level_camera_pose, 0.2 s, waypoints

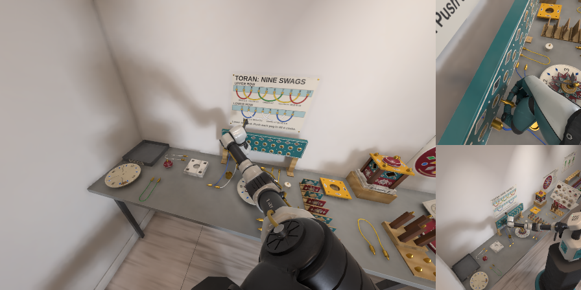R 138 559 740, -31 73 62, 85 50 -16, 2, tips 18 34 106, 18 57 108, 6 45 64, -10 43 57, -22 42 51. Base. Head -45 35. Camera 717, 0 58 82, 100 0 0
R534640435469573562585550484002t500500500i500500500m500500500r500500500l500500500 B500500500 E500500

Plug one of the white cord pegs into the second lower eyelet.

R535640435469572562585550484000t500505498i501495497
